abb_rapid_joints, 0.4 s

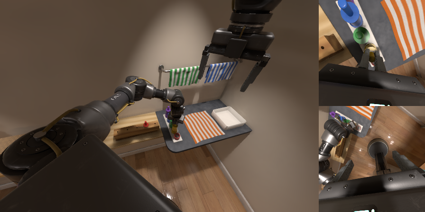R joints 144 -14 -110 66 -85 60 164, 454 56 618, 0 0 -100, 0 -100 0, 110. L joints 77 26 -101 81 -65 -21 154, 600 227 122, 23 5 -97, 18 -98 0, 15. Torso joints 880. Base. Head 35 44. Camera 118 47 780, 60 41 -69, 57 -82 0
T_ROB_R: MoveAbsJ [143.6,-14.4,-109.9,66.4,-84.7,60.5,163.8], vmax, fine, tool0;
T_ROB_R: g_MoveTo 110.0;
T_ROB_L: MoveAbsJ [77.0,26.0,-101.4,80.8,-65.2,-21.4,153.5], vmax, fine, tool0;
T_ROB_L: g_MoveTo 14.6;
Set_torso [879.9];
Set_base [0.0,0.0,0.0];
Set_head [34.6,43.6];

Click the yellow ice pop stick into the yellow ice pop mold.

T_ROB_R: MoveAbsJ [143.6,-14.5,-110.2,66.1,-84.7,60.7,163.6], vmax, fine, tool0;
T_ROB_L: MoveAbsJ [76.4,25.8,-101.5,80.0,-64.5,-21.5,152.9], vmax, fine, tool0;
T_ROB_L: g_MoveTo 0.0;
